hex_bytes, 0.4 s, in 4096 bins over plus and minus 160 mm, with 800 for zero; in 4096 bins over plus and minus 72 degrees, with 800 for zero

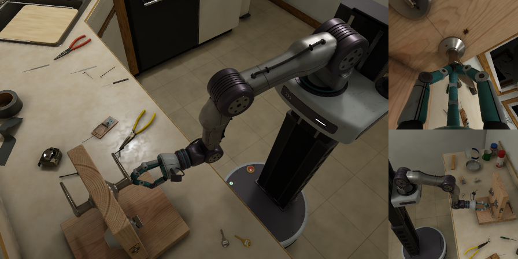R -159 714 347, -91 1 -40, -37 -43 83, 2, tips 0 -10 123, 10 6 121, -2 1 121. Camera 876, 0 81 58, 100 -1 0

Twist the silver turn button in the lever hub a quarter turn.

81D7E77FC80A7F6C3AFFF80080F7EE7E67F37F28207EA7DC
